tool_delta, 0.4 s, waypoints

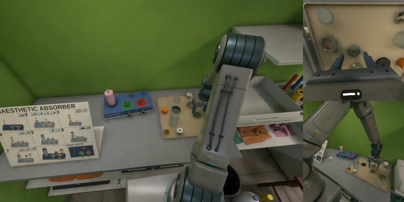R 292 671 539, 0 100 0, -98 0 -19, 61. Base. Camera 723, 0 73 68, 100 0 0

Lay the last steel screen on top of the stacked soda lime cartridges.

R500500532 B500500500
